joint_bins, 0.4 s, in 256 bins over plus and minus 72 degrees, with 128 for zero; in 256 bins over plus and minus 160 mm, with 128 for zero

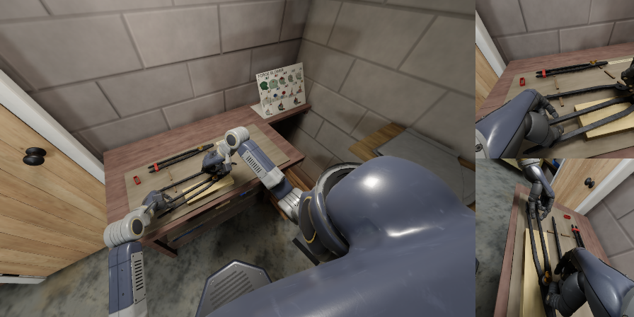R joints 39 31 -47 91 45 -86 -39, 492 -154 78, -4 -6 -100, 56 82 -7, 7, tips 17 31 106, 18 62 108, 7 43 74, -10 40 66, -22 39 59. L joints -32 2 21 103 12 -59 27, 479 57 52, 7 -50 -87, -99 -14 0, 6, tips 15 -32 125, 16 -62 125, 6 -43 75, -10 -40 66, -22 -40 60. Torso joints 652. Base. Camera 99 -40 668, 55 -32 -77, -51 -86 0

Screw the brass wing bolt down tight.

114 155 123 91 165 105 55 17 128 128 128 128 128 128 128 128 128 128 128 128 128 128 128 128 128 128 128 128 128 128 16 128 128 128 128 128 128 128 128 128 128 128 128 128 128 128 128 128 128 128
